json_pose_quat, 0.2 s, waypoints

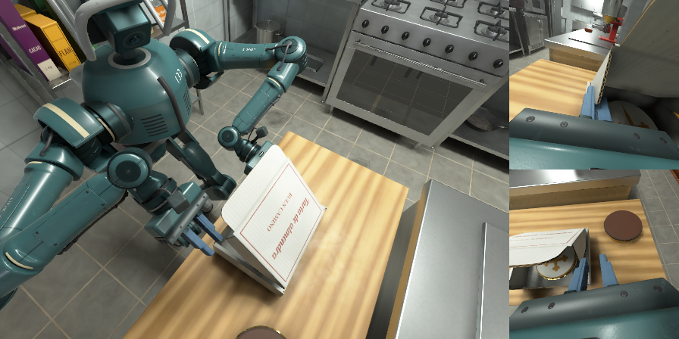R 456 -233 988, 71 0 -70, 10 -99 10, 22. L 512 36 921, 98 0 -19, 0 -100 0, 2. Base. Camera 589 -324 1458, -27 51 -82, 85 53 5
{"right": {"position": [0.456, -0.233, 0.988], "rotation": [0.026, 0.919, 0.068, 0.387], "gripper": 0.022}, "left": {"position": [0.512, 0.036, 0.921], "rotation": [0.003, 0.771, 0.000, 0.636], "gripper": 0.002}, "base": [0.000, 0.000, 0.000]}

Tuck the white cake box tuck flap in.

{"right": {"position": [0.476, -0.233, 1.015], "rotation": [0.061, 0.925, 0.198, 0.318], "gripper": 0.023}, "left": {"position": [0.513, 0.034, 0.921], "rotation": [0.002, 0.774, -0.002, 0.634], "gripper": 0.003}}
